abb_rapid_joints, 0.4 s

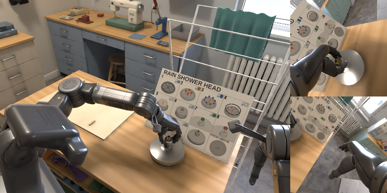R joints 109 49 -59 88 -100 96 -157, 557 -277 253, 0 0 -100, 97 24 0, 96, tips 15 -12 123, 21 106 124, 4 106 125, -13 107 122, -28 104 102. L joints 109 31 -91 96 76 -64 40, 571 47 81, 0 1 -100, -87 50 0, 31, tips 16 -24 124, 24 -70 125, 6 -70 125, -10 -40 61, -21 -40 55. Torso joints 191. Base. Camera 61 -323 748, 57 58 -58, 73 -68 3
T_ROB_R: MoveAbsJ [109.4,49.2,-58.7,87.7,-100.1,95.9,-157.5], vmax, fine, tool0;
T_ROB_R: g_MoveTo 96.0;
T_ROB_R: Set_thumb [14.9,-12.0,123.1];
T_ROB_R: Set_index [21.1,105.6,124.2];
T_ROB_R: Set_middle [4.0,106.3,125.3];
T_ROB_R: Set_ring [-12.5,106.7,121.6];
T_ROB_R: Set_little [-28.2,104.4,102.2];
T_ROB_L: MoveAbsJ [108.9,31.2,-90.7,95.9,76.0,-64.1,39.6], vmax, fine, tool0;
T_ROB_L: g_MoveTo 31.4;
T_ROB_L: Set_thumb [16.1,-23.6,124.0];
T_ROB_L: Set_index [23.7,-70.0,124.8];
T_ROB_L: Set_middle [6.3,-69.9,125.0];
T_ROB_L: Set_ring [-9.9,-39.9,61.3];
T_ROB_L: Set_little [-20.7,-39.8,55.0];
Set_torso [191.3];
Set_base [0.0,0.0,0.0];

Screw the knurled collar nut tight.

T_ROB_L: MoveAbsJ [101.0,29.7,-80.2,80.2,103.8,-66.6,-23.4], vmax, fine, tool0;
T_ROB_L: g_MoveTo 16.9;
T_ROB_L: Set_thumb [15.1,-38.6,121.1];
T_ROB_L: Set_index [22.7,-62.2,123.1];
T_ROB_L: Set_middle [6.3,-61.2,122.2];
T_ROB_L: Set_ring [-9.8,-41.1,56.6];
T_ROB_L: Set_little [-21.2,-40.8,51.9];
Set_base [-0.1,-0.1,0.0];
